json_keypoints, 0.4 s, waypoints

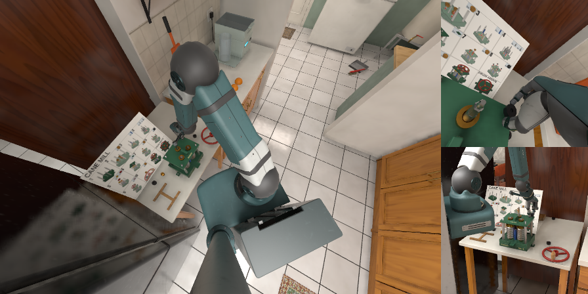R 489 222 187, 2 1 -100, 90 43 2, 18, tips 14 23 124, 18 68 126, 7 45 70. Base. Camera -2 151 929, 41 -15 -90, -35 -94 0
{"arm": {"points": [487.5, 220.9, 307.0, 472.4, 214.1, 186.7, 506.5, 230.2, 187.4], "thumb": [13.9, 23.3, 124.5], "index": [17.6, 67.6, 126.0], "middle": [6.6, 44.5, 70.0]}, "base": [0.0, 0.0, 0.000]}

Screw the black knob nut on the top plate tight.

{"arm": {"points": [487.3, 220.5, 307.4, 479.6, 217.3, 187.2, 499.6, 226.6, 187.7], "thumb": [1.9, 35.6, 124.9], "index": [28.5, 55.8, 125.4], "middle": [6.6, 44.4, 70.1]}, "base": [-0.1, 0.0, 0.000]}
